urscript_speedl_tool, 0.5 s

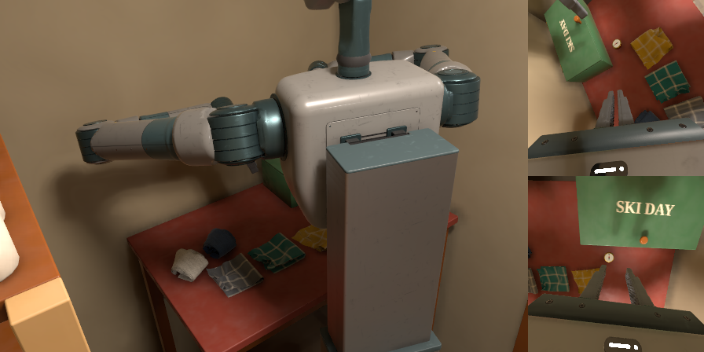R 152 735 1448, 5 100 2, 91 -5 42, 46. L -87 723 1304, 24 90 37, 25 31 -92, 9. Base. Camera 980, -4 50 86, 100 7 0

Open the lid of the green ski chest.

speedl(in_tool([0.097, 0.100, -0.053, 0.03, 0.02, -0.11]), a=5) # right
rq_move(157) # right
speedl(in_tool([0.054, -0.073, -0.023, 0.37, 0.25, 0.18]), a=5) # left
rq_move(255) # left
set_base([0.000, 0.000, 0.000])
